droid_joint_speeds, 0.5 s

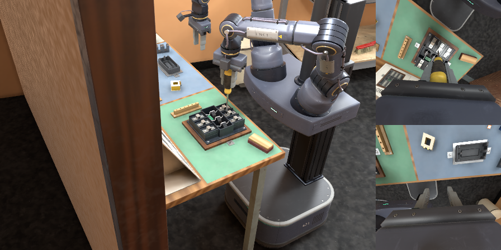R joints -46 -2 -48 114 -23 69 7, 339 -290 1028, 0 0 -100, 0 -100 0, 45. L joints 3 32 50 92 -38 84 -96, 417 57 1062, 0 0 -100, -48 88 1, 29. Torso joints 501. Base. Camera 1146 1091 1915, -36 -67 -64, -88 48 0

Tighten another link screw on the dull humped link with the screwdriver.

[0.00, -0.01, 0.00, 0.00, -0.01, 0.01, 0.01, 0.59, 0.00, -0.01, 0.04, -0.04, 0.00, 0.06, -0.04, 1.00, -0.001, 0.000, 0.000, 0.000]
